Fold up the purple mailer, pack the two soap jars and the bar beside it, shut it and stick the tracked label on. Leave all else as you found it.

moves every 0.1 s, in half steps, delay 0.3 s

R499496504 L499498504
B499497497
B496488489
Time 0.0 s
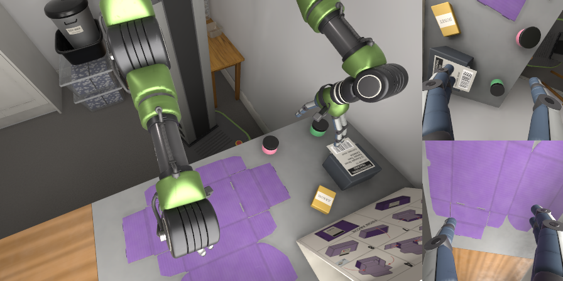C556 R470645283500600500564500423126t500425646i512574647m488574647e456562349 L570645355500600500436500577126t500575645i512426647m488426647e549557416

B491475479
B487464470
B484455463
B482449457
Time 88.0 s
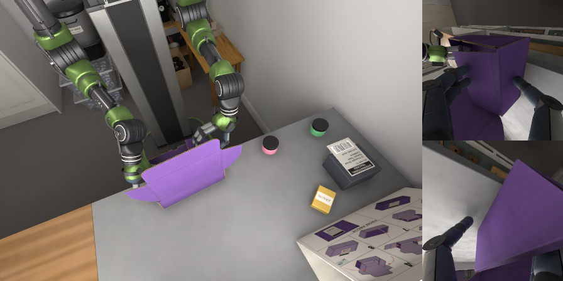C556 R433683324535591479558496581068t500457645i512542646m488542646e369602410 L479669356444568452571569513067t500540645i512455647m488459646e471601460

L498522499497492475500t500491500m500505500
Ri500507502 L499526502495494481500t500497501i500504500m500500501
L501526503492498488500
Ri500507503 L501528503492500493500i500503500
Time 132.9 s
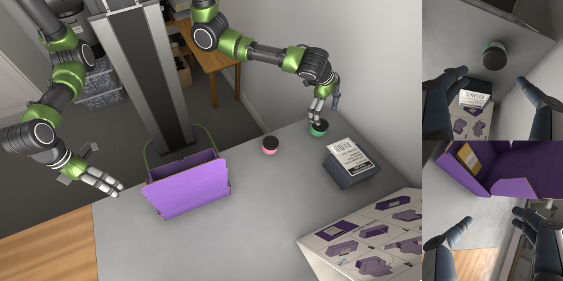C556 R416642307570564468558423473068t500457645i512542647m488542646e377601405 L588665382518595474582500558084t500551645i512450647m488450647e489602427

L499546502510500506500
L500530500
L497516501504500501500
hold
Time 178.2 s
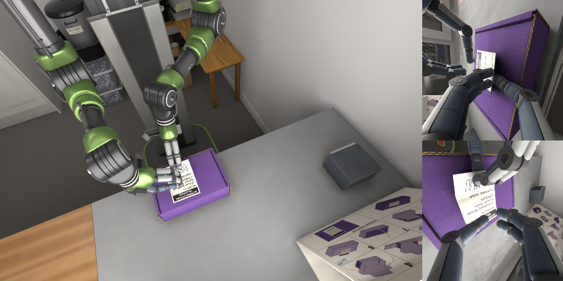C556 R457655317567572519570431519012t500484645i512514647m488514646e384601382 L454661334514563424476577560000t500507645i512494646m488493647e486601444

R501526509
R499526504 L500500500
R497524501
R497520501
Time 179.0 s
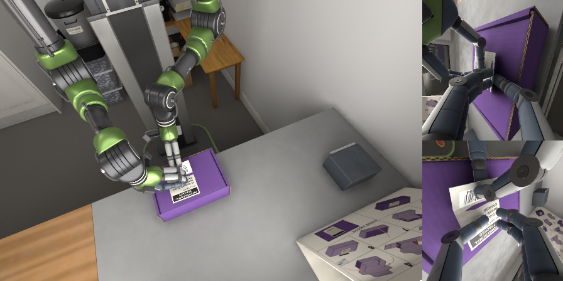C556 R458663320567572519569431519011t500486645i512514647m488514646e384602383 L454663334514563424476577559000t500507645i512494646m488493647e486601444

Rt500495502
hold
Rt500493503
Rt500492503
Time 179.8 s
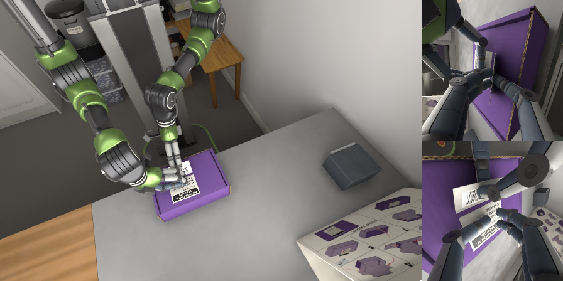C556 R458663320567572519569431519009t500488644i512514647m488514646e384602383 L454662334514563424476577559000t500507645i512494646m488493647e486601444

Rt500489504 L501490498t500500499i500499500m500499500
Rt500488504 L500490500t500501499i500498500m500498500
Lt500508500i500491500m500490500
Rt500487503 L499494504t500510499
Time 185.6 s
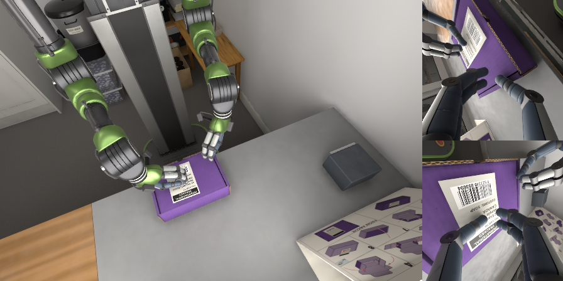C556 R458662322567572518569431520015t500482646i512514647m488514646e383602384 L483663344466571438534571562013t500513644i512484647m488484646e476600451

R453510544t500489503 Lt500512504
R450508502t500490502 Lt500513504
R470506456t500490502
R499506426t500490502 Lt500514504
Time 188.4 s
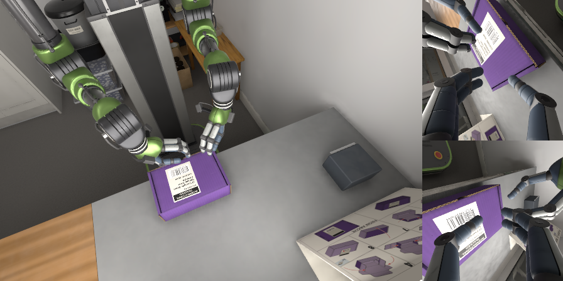C556 R458648336568572517570430517032t500474646i512524647m488524647e376602394 L486648343466570437533571562042t500533646i512474647m488474646e476600450

R345484397497568490500 L600480502
R347486397499570491500m500503500
R358488406499564491500
R384488423498552493500 L504498501
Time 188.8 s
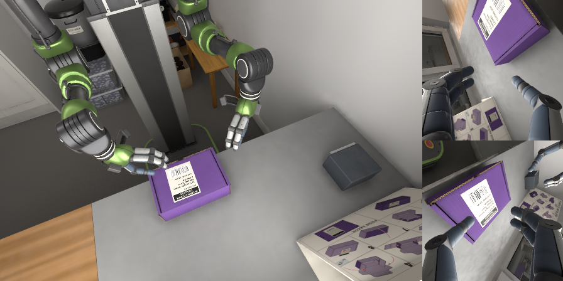C556 R437644321573568494568426495066t500457646i512541647m488541647e374601402 L508643343468564430526576559067t500543646i512458647m488459646e474601443

R425492451497534497500
R461496474498518499500 L500500500
hold
hold
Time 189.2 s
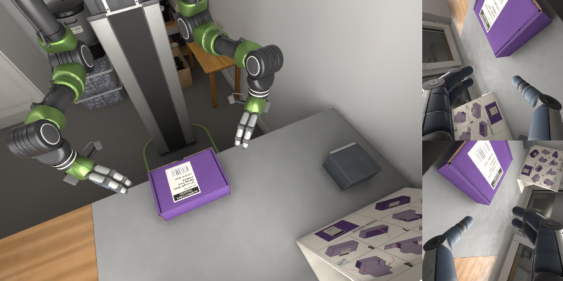C556 R418642308571565473560424477068t500457646i512542647m488542647e376601404 L510642343469564430526577559068t500543646i512458647m488458646e474601442

R499500502
hold
hold
hold
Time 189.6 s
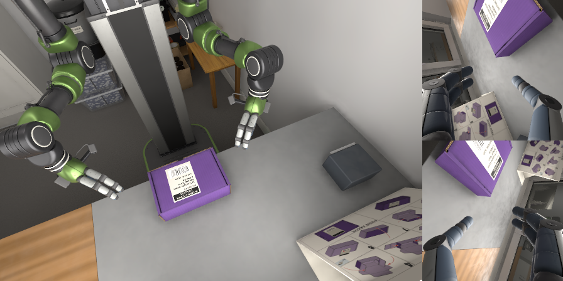C556 R415642305570564469559424474068t500457646i512542647m488542647e377601403 L511642342469564430526577559068t500543646i512458647m488458646e474601442

hold
hold
hold
hold
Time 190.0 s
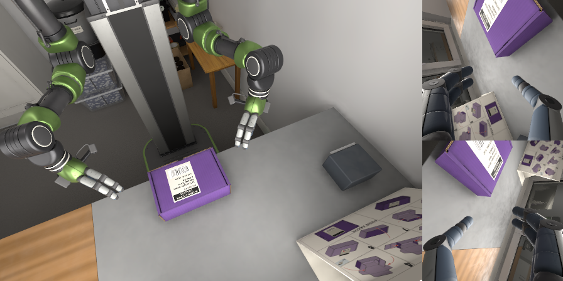C556 R415642306570564469559424474068t500457646i512542647m488542647e377601404 L510642342469564430526577559068t500543646i512458647m488458646e474601442

hold
hold
hold
hold
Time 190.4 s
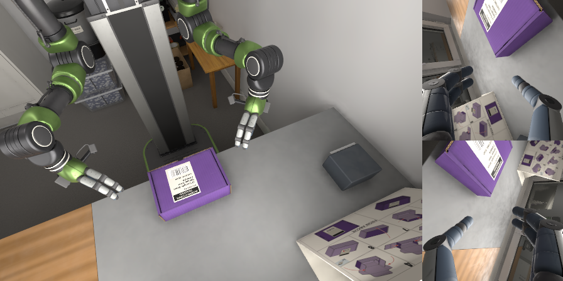C556 R415642306570564469559424474068t500457646i512542647m488542647e377601404 L510642342469564430526577559068t500543646i512458647m488458646e474601442

done
